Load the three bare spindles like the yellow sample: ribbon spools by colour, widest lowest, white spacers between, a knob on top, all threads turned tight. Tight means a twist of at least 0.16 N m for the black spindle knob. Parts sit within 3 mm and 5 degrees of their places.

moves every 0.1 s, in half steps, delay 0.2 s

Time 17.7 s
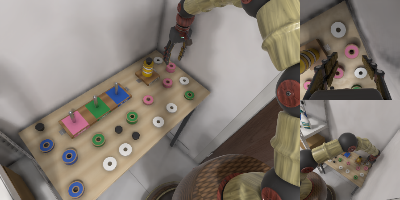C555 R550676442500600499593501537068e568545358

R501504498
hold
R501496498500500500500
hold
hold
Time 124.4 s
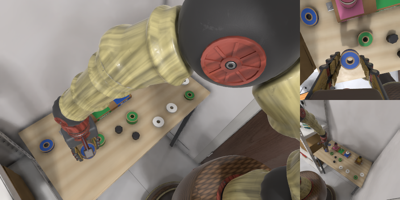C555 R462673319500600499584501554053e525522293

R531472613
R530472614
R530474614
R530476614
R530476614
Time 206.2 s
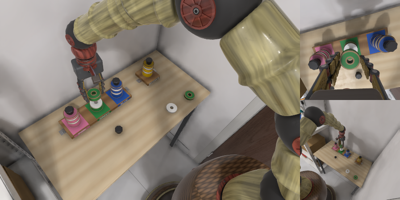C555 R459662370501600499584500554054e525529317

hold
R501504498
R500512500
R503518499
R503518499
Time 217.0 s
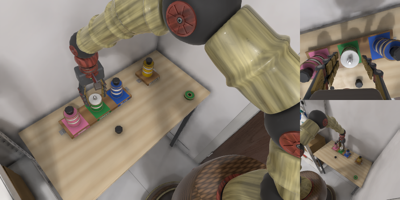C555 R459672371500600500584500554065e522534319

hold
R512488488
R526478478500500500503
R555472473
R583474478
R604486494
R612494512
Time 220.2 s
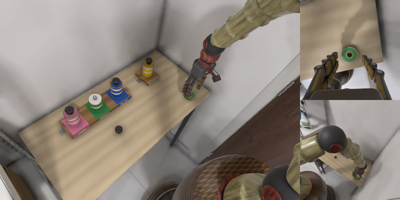C555 R572681398500600500584500554068e579526337

hold
hold
R499496497
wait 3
R501506498
R501516498
R501530498
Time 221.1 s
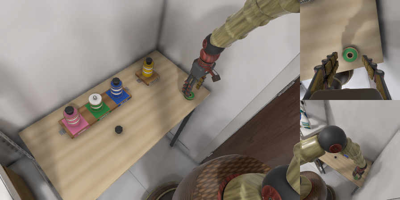C555 R572681398500600500584500554068e579526337

R499536497
R500534496
R501522498
R501510498
hold
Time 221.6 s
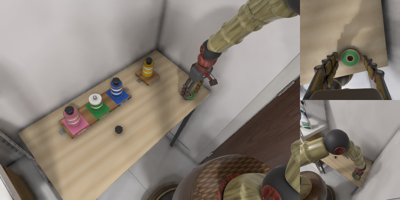C555 R572689398500600500584500554068e579532342

hold
R501496498500500500474
hold
hold
hold
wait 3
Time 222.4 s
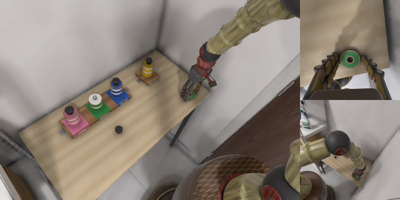C555 R572690398500600500584500554068e579532342

hold
hold
hold
hold
hold
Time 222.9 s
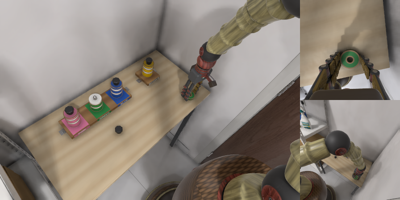C555 R572690398500600500584500554054e579532342

hold
hold
R493484497
R483468495
R457452489
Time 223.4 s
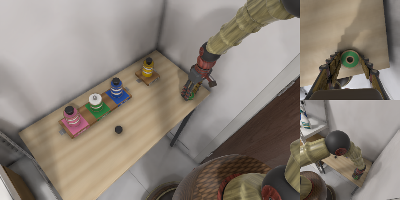C555 R571690398500600500584500554053e579531342

R432448481
R410448478
R400454476
R396460474
R395464472
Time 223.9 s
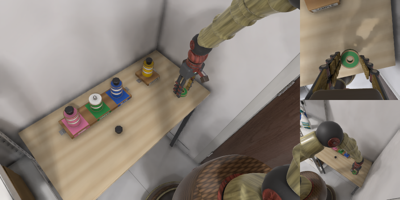C555 R554678394501600500584499554053e570524333

R395466472
R395470472
R392472473
R392474473
R392474473
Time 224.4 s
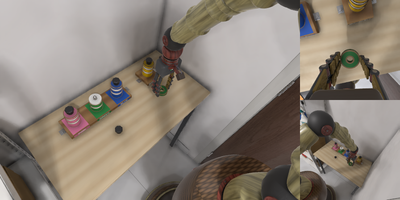C555 R526670387501600500584499554053e557520326

R394476473
R392476473
R392478473
R392478473
R393480471
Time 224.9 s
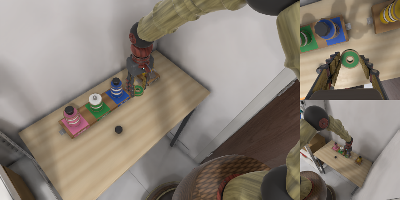C555 R498665380501600500584499554053e544521321

R392480473
R394484473
R399490473
R406494476
R430500482
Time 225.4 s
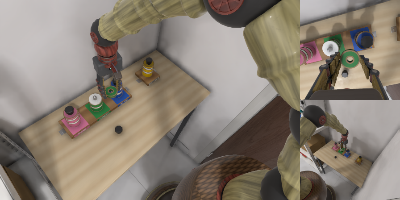C555 R470661373501600500584500553053e531525317

R453502487
R479500493
hold
hold
hold
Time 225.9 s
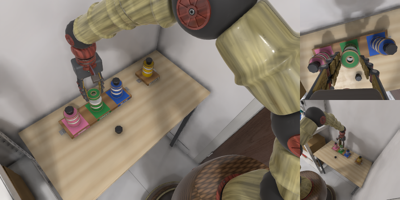C555 R458662370500600500584500554053e525529317

hold
hold
R504498500
hold
hold
hold
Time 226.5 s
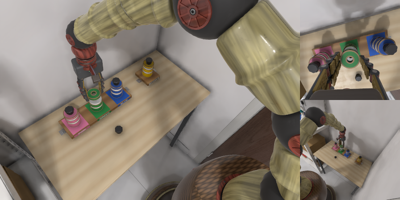C555 R459662370500600500584500554053e525529317

R503504499
R503512499
R505520498
R504520500
R503518499
R503516499502500501515
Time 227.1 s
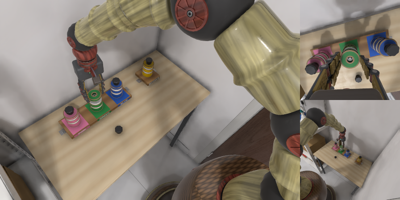C555 R459666370500600500584500554053e524531318

R503510499
hold
hold
hold
hold
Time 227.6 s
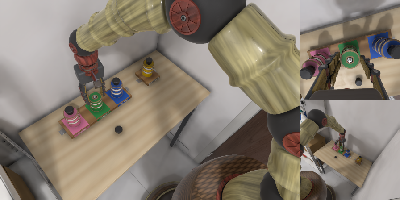C555 R459669370500600500584500554063e523533318

hold
hold
R509494489
R519492475500496500500
R535494458500478500500
R549498449500458500480
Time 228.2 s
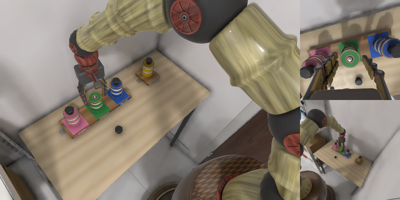C555 R460669368500600500584500554068e524531317

R564506440500442500500
R570510436500432500500
R573518433498426499500
R573524435498424499500
R565532443498426499500
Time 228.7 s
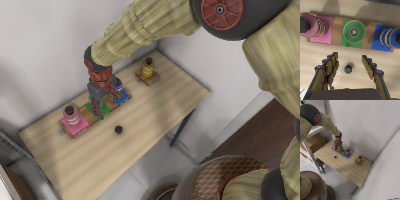C555 R475671354499600501547500588060e532523310

R551536454500430500500
R534534471500436500500
R520528484501444498500
R507514494500466500500
hold
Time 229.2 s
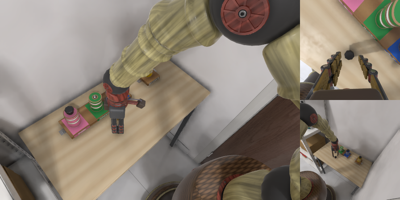C555 R486680344500600500489500599048e533523308

R503496499500498500500
hold
hold
R500512500
R498526499
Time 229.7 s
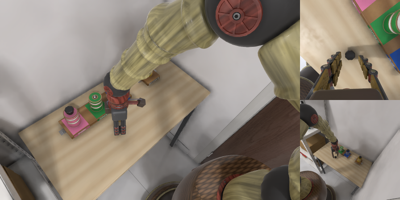C555 R486681343500600500483500599048e533524308

R499536497
R499532497
R501518498
R503504499
hold
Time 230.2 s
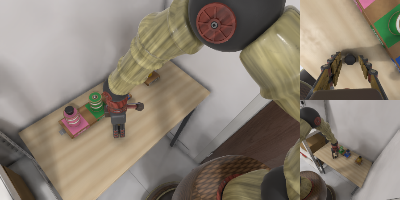C555 R486689343500600500483500599048e529529310

R503496499500500500472
hold
hold
hold
hold
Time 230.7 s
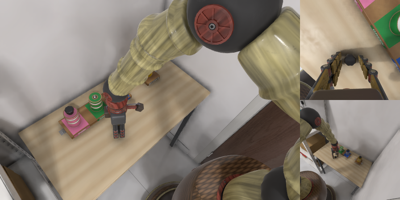C555 R486689343500600500483500599048e529529310

hold
hold
hold
hold
hold
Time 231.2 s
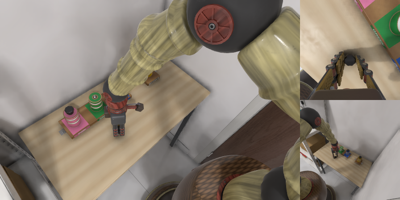C555 R486689343500600500483500599032e529529310

hold
hold
R502488501
R498476504500498500500
R492462510499478502500
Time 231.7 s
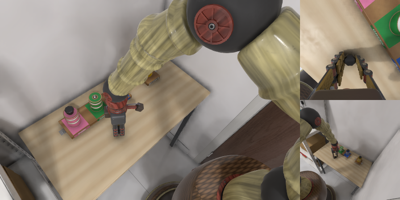C555 R486688343500600500483500599032e529529310

R485452515499456502500
R477442525500438500500
R470436531500430500500
R463434537500422500500
R460436540500418500500
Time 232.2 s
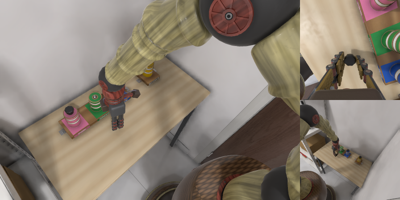C555 R481676349500600500447500585032e532524309

R458440543500416500500
R455444546500416500500
R454452548499416502500
R451460549499416502500
R455476546499420502500
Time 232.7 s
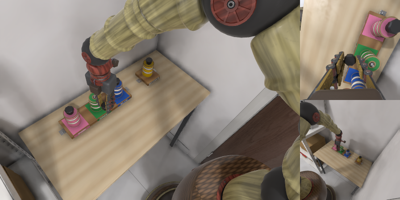C555 R469662360500600500404501527032e531523311

R462490540502424501500
R473500530501432503500
R482500518501442503500
R492498510501464503500
hold
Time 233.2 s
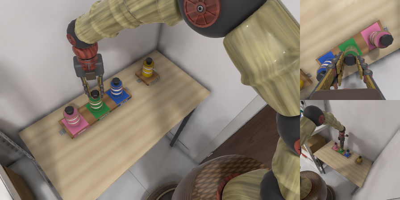C555 R459660369500600499406500465032e526528316

hold
hold
R503502499
R503508499
R503510497
